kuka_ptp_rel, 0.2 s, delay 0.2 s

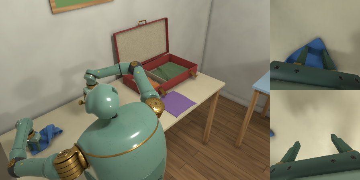R joints 121 29 -112 87 -105 89 30, 588 -159 170, 15 -1 -99, -3 -100 0, 94. L joints 73 35 -60 70 102 -115 21, 600 293 16, 0 1 -100, 71 70 1, 40. Torso joints 256. Base. Camera -477 357 1037, 62 -53 -57, -67 -74 -4

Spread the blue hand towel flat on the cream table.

L: PTP_REL {A1 0.08, A2 -0.13, A3 -0.06, A4 -0.24, A5 0.04, A6 -0.11, A7 -0.02}
L: GRIP(30.3)
